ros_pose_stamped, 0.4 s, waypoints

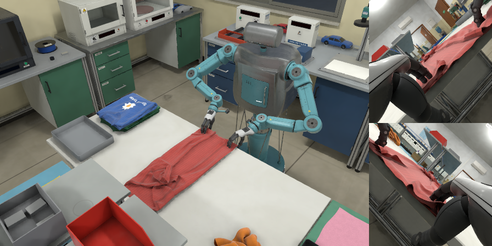R 487 -106 -8, 50 13 -86, 83 22 51, 73, tips 15 4 124, 21 92 125, 4 93 125. L 487 107 -8, 49 -13 -86, -83 22 -51, 73, tips 15 -4 124, 21 -92 125, 4 -93 125. Base. Camera 1644 879 1204, -56 -57 -60, -69 72 -4
right_pose: {position: {x: 0.4870, y: -0.1061, z: -0.0084}, orientation: {x: 0.590, y: 0.762, z: 0.211, w: 0.164}}
right_gripper: {position: 0.0731}
right_thumb: {thumb_x: 0.0149, thumb_y: 0.0044, thumb_z: 0.1243}
right_index: {index_x: 0.0211, index_y: 0.0916, index_z: 0.1246}
right_middle: {middle_x: 0.0040, middle_y: 0.0933, middle_z: 0.1253}
left_pose: {position: {x: 0.4871, y: 0.1069, z: -0.0080}, orientation: {x: -0.586, y: 0.765, z: -0.211, w: 0.162}}
left_gripper: {position: 0.0730}
left_thumb: {thumb_x: 0.0151, thumb_y: -0.0042, thumb_z: 0.1241}
left_index: {index_x: 0.0208, index_y: -0.0918, index_z: 0.1246}
left_middle: {middle_x: 0.0038, middle_y: -0.0927, middle_z: 0.1249}
base: {forward: 0.0000, left: 0.0000, turn_left: 0.000}

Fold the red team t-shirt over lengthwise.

right_pose: {position: {x: 0.4742, y: -0.1073, z: -0.0164}, orientation: {x: 0.591, y: 0.765, z: 0.203, w: 0.157}}
right_gripper: {position: 0.0581}
right_thumb: {thumb_x: 0.0150, thumb_y: 0.0045, thumb_z: 0.1244}
right_index: {index_x: 0.0211, index_y: 0.0861, index_z: 0.1256}
right_middle: {middle_x: 0.0039, middle_y: 0.0837, middle_z: 0.1252}
left_pose: {position: {x: 0.4744, y: 0.1058, z: -0.0160}, orientation: {x: -0.588, y: 0.767, z: -0.205, w: 0.155}}
left_gripper: {position: 0.0579}
left_thumb: {thumb_x: 0.0152, thumb_y: -0.0043, thumb_z: 0.1241}
left_index: {index_x: 0.0207, index_y: -0.0852, index_z: 0.1255}
left_middle: {middle_x: 0.0039, middle_y: -0.0842, middle_z: 0.1248}
base: {forward: 0.0005, left: 0.0000, turn_left: 0.000}
